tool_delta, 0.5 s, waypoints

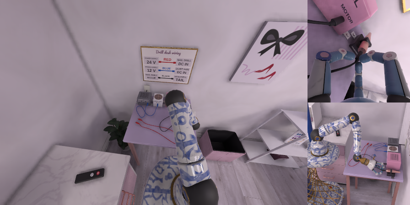R 304 701 603, 13 40 91, 88 -47 8, 15, tips 0 -18 132, 9 5 128, -15 8 132. Base. Head 4 46. Camera 743, 0 72 70, 100 0 0

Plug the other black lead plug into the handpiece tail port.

R498498500490517500493t500507501i500500505m505498501 B500500500
